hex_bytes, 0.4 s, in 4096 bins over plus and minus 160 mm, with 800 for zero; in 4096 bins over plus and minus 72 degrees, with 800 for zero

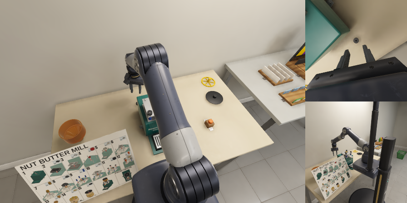R -104 715 628, -1 99 -10, -99 1 13, 41. Base. Head -17 53. Camera 850, 0 80 61, 100 0 0

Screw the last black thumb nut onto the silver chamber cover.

79B815B828077FB7E5A0A800800800800800
